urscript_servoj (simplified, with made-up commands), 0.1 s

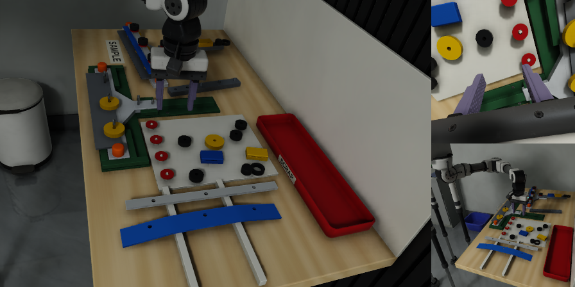R joints -64 87 90 114 92 91 47, 688 53 76, -1 -2 -100, -99 12 0, 56. Torso joints 637. Base. Camera 512 -601 536, 31 71 -64, 95 -29 15
servoj([-1.1179, 1.5114, 1.5645, 1.9832, 1.6073, 1.5920, 0.8272])
rq_move(125)
set_torso([0.637])
set_base([0.000, 0.000, 0.0000])

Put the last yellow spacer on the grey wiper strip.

servoj([-0.9489, 1.5064, 1.5742, 1.8084, 1.6241, 1.5721, 1.0421])
set_torso([0.636])
set_base([0.000, 0.000, -0.0002])
